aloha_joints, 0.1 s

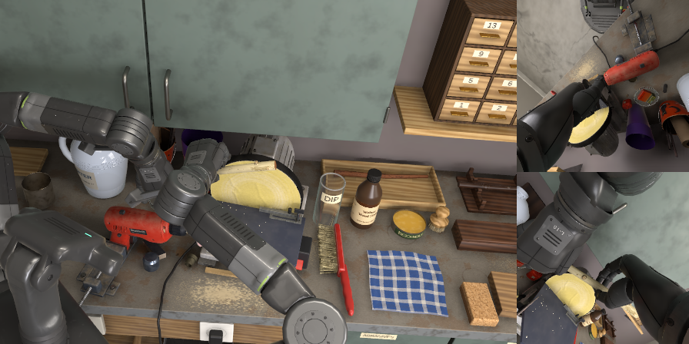R joints 120 14 -72 106 -124 74 -134, 452 112 368, 61 11 -79, 52 69 50, 11, tips 15 34 124, 24 60 125, 6 60 125, -10 43 56, -22 42 51. L joints -19 135 58 116 113 -81 -74, 416 243 292, 70 48 -52, 24 53 81, 0, tips 54 -100 78, 22 -50 64, 5 -50 65, -12 -48 63, -29 -46 60. Torso joints 249. Camera -86 -521 1119, 54 51 -67, 73 -68 7
[-0.338, 2.363, 1.009, 2.024, 1.980, -1.418, -1.285, 0.00, 0.054, -0.100, 0.078, 0.022, -0.050, 0.064, 0.005, -0.050, 0.065, -0.012, -0.048, 0.063, -0.029, -0.046, 0.060, 2.100, 0.245, -1.265, 1.851, -2.159, 1.294, -2.338, 0.11, 0.015, 0.034, 0.124, 0.024, 0.060, 0.125, 0.006, 0.060, 0.125, -0.010, 0.043, 0.056, -0.022, 0.042, 0.051, 0.249]

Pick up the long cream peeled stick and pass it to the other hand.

[-0.337, 2.363, 1.009, 2.025, 1.980, -1.417, -1.285, 0.00, 0.055, -0.100, 0.078, 0.023, -0.050, 0.062, 0.005, -0.051, 0.063, -0.012, -0.048, 0.062, -0.029, -0.046, 0.060, 2.100, 0.245, -1.265, 1.851, -2.159, 1.294, -2.339, 0.00, 0.015, 0.044, 0.121, 0.023, 0.055, 0.124, 0.006, 0.053, 0.123, -0.011, 0.042, 0.056, -0.022, 0.042, 0.051, 0.249]
